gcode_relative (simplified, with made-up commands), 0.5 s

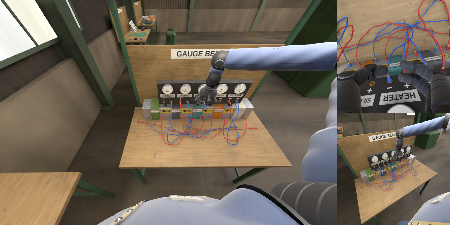R 719 -368 299, 17 -5 -98, 37 93 1, 23, tips 0 -23 159, 15 22 160, -15 22 160. Base. Camera 136 -19 890, 67 -9 -74, -14 -99 0

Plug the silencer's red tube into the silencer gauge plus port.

G91 G1 X-23.5 Y-130.9 Z-1.3 A0.4 B0.3 C-14.0 S22.8
